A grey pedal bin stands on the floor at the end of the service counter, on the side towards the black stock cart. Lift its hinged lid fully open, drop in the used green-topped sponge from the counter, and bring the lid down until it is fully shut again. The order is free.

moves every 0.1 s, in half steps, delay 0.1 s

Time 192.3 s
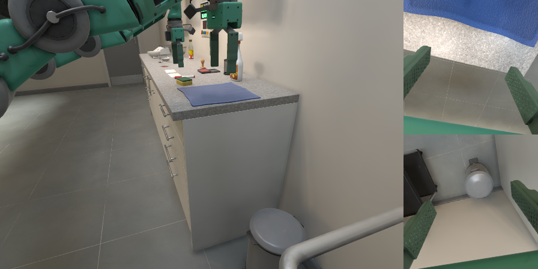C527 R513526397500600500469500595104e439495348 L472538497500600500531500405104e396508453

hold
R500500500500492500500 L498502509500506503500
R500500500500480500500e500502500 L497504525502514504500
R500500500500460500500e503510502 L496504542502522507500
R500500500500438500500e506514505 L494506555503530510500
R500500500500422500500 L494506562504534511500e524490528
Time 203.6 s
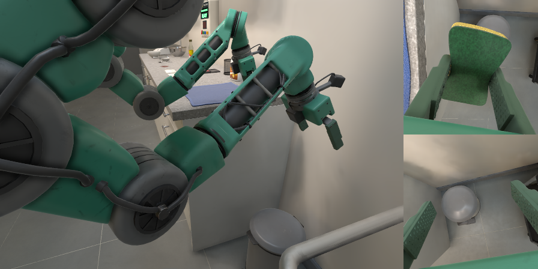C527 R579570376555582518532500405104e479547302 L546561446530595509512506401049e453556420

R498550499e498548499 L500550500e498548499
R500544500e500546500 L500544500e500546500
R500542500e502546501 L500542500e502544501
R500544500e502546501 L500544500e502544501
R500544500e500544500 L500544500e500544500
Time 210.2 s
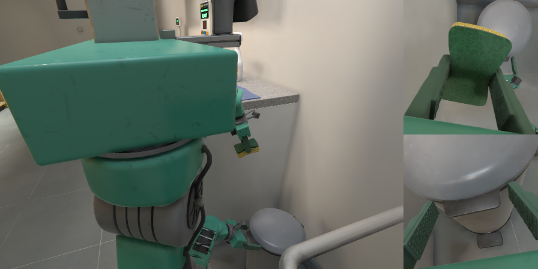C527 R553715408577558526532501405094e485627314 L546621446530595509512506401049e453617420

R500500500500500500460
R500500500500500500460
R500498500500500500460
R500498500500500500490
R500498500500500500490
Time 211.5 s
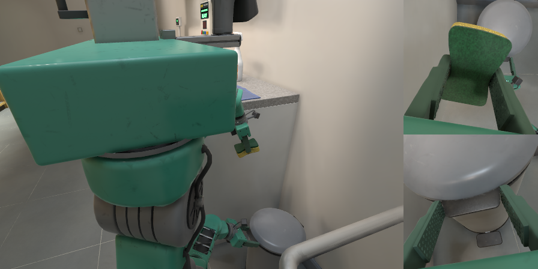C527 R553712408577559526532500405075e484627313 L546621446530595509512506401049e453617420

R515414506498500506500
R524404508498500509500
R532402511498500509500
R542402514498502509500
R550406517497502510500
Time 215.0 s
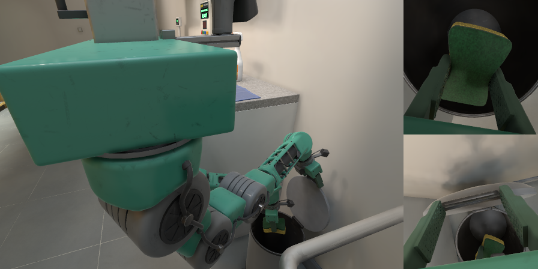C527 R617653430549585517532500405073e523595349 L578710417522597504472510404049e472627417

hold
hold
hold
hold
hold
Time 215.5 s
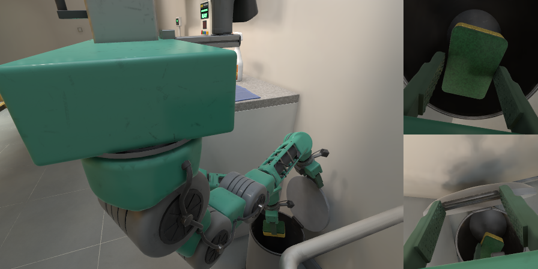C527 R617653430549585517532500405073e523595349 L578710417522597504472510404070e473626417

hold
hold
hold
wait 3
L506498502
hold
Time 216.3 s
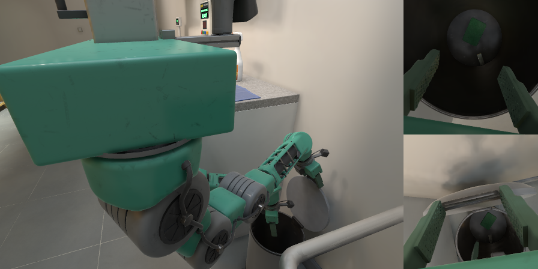C527 R617653430549585517532500405073e523595349 L578710418522597504472510404080e473626417

hold
hold
L488482513
L474462525
L461442536500498500500
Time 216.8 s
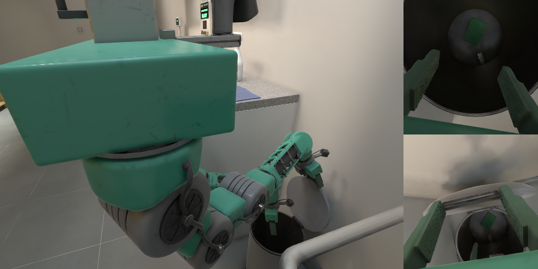C527 R617653429549585517532500405073e523595349 L577707419522597504472510404080e472627417

L455430541498496499500
L453420543498494499500
L455416544498492499500
L456412542500490497500
L459410539500488497500
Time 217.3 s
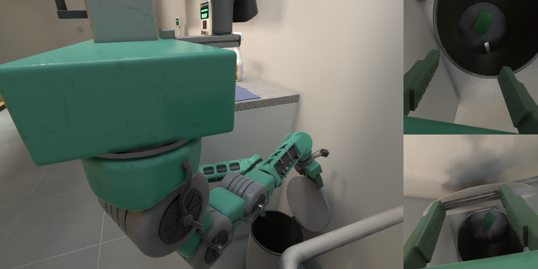C527 R617653430549585517532500405073e523595349 L565688429524597503477509403080e457628418

L463408537500486497500
R500500500 L467404535500482497500
R484500495501500496500 L471404533498480496500
R464500488502500494500 L471402533498480496500
R438500479503500492500 L467404531498480496500
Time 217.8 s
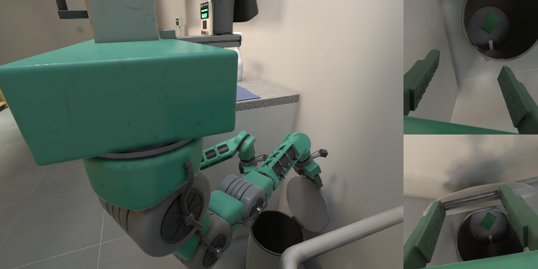C527 R615652429551584517532500405073e521597348 L556664438527596506492508401080e449627418

R417504474503500492500 L464404528498478496500
R408512469503500492500e428546442 L467412525498480496500e497482500
R405520470502500491500 L472418524498482496500
R407530471502500491500 L483438520500486497500
R410538471503500490500 L489462512500490500500
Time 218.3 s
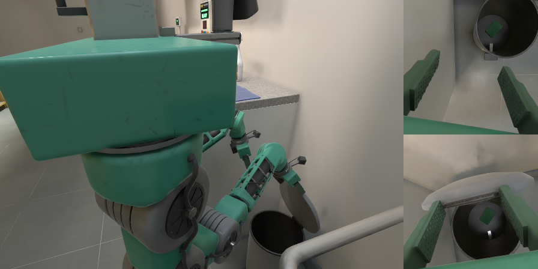C527 R594655422558579520531500405073e504610334 L547640445530595509509507401080e447624418

R411546472502500491500 L494480505500496500500
R416554473502500491500
R422562474503498490500 L500500500
R425568477503498490500
R429576478503500490500
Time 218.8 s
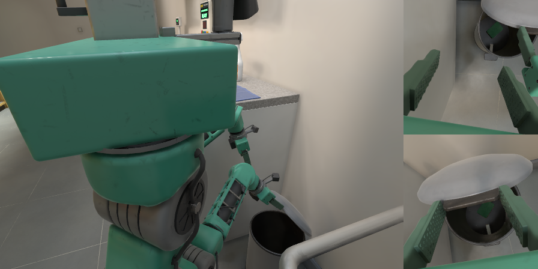C527 R572668414566572522531500405073e489618317 L546637446530595510512506401080e448623418

R437580481503500490500
R443588483503500490500
R452590484503498490500
R460592487503498490500
R470588490502498491500
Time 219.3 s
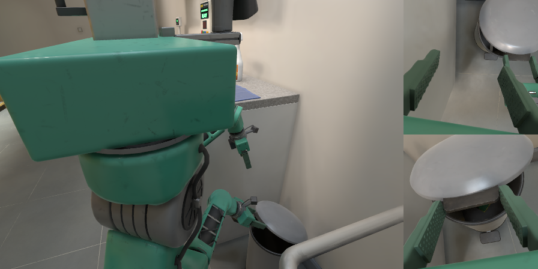C527 R556690409572565524531501405073e483623307 L546637446530595510512506401080e448623418

R479580495502500491490
R488566496500500493500
R494550498501500496500
R497538498500500497500
R498534499500500497500
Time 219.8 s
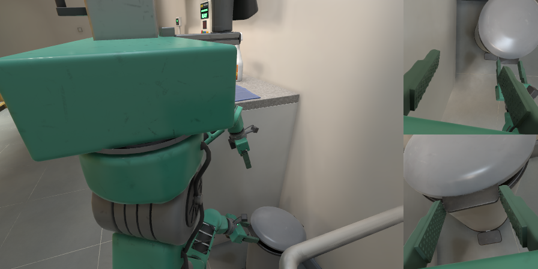C527 R551708408576559526531501405072e484626310 L546637446530595510512506401080e448623418

R500532500500500497500
R500528500500500497500
R502522501
R502514501
hold
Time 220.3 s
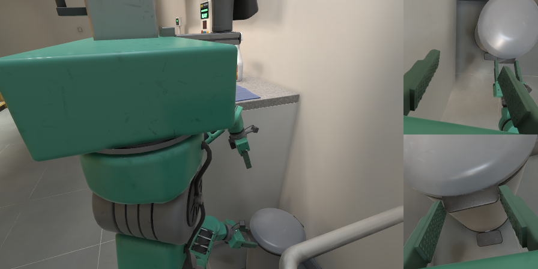C527 R551715408578558526531501405072e484627313 L546637446530595510512506401080e448623418

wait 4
L499500502
hold
hold
hold
R503504500500498500520
hold
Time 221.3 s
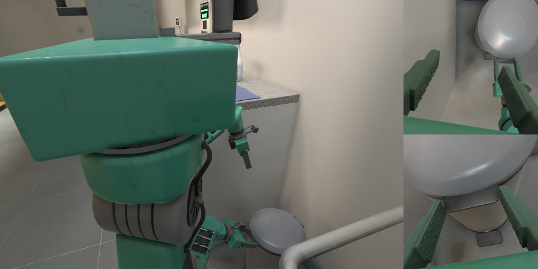C527 R551715408578557526531501405072e484627314 L546637446530595510512506401080e447623418

hold
hold
hold
hold
hold
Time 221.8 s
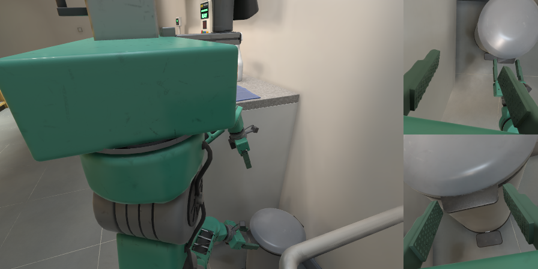C527 R551715408578557526532501405087e485627314 L546637446530595510512506401080e447623418

hold
R490492497
R474480491
R456462485
R443446480498500499503 L498500499
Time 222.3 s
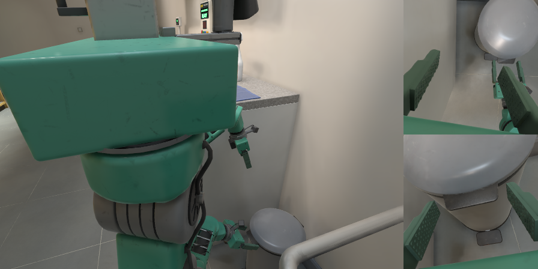C527 R549713407578557527532501405092e484627311 L546637446530595510512506401080e447623418

R440428480500500500507
R447418484
R456416485500502500510
R462422487
R468436489
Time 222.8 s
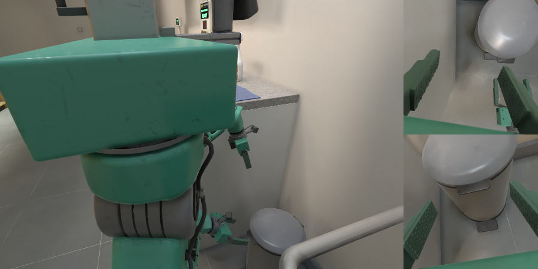C527 R535695402577558526532501405103e482624297 L546637446530595510512506401080e447623418

R478454493
R488474496
R497488500
hold
hold
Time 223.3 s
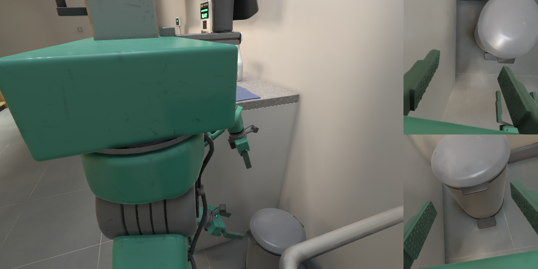C527 R530684400578558526531500405103e483622293 L546637446530595510512506401080e447623418

hold
hold
hold
R500500500
hold
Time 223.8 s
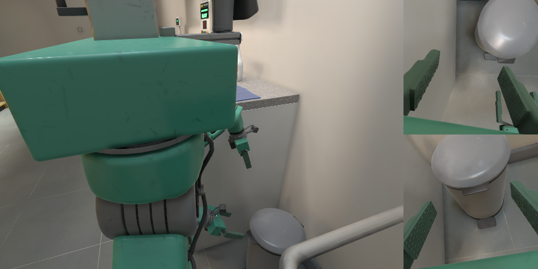C527 R530684400578557526531500405103e483622293 L546637446530595510512506401080e447623418

hold
hold
hold
hold
hold
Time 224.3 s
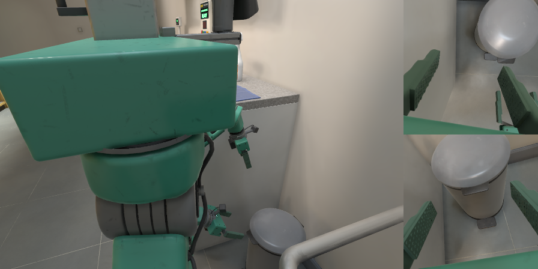C527 R530684400578557526531500405103e483622293 L546637446530595510512506401080e447623418

done
